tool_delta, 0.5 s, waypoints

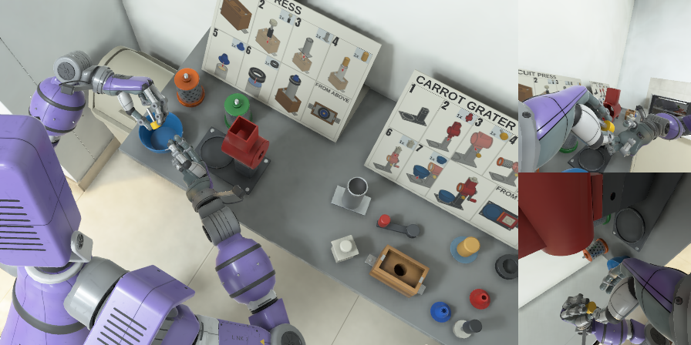R -210 1206 508, -62 -46 63, -1 81 58, 38, tips 15 21 125, 24 73 126, 7 73 126, -10 40 66. L -252 1174 554, 50 53 -68, -85 43 -29, 15, tips 15 -30 124, 25 -60 125, 6 -60 125, -10 -43 56. Base. Camera 1369, -1 94 34, 100 1 0

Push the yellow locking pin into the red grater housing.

R498500554501501501501t500500500i500500500m500500500r500500500 L500500500500500500485t503480493i497512496m500510495r500500500
